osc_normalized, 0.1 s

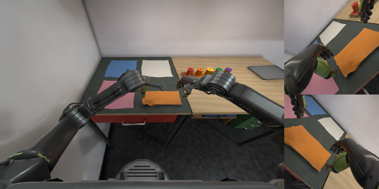R 481 -224 914, 15 3 -99, 96 24 15, 49, tips 15 15 125, 21 79 125, 4 79 125, -13 80 122, -27 82 110. L 484 -18 913, 13 -3 -99, -96 25 -13, 50, tips 15 -14 124, 21 -79 125, 4 -80 126, -12 -80 122, -28 -82 110. Base. Head 0 49. Camera 100 -2 1323, 66 0 -75, 0 -100 0

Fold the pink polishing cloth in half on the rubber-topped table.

[0.000, 0.000, 0.000, 0.000, 0.000, 0.000, -0.04, 0.000, 0.000, 0.000, 0.000, 0.000, 0.000, 0.000, 0.000, 0.000, 0.000, 0.000, 0.000, 0.000, 0.000, 0.000, 0.061, 0.116, -0.007, 0.011, 0.026, -0.002, -0.05, 0.000, 0.000, 0.000, 0.000, 0.000, 0.000, 0.000, 0.000, 0.000, 0.000, 0.000, 0.000, 0.000, 0.000, 0.000, 0.000, 0.000, 0.000, 0.000, 0.000]
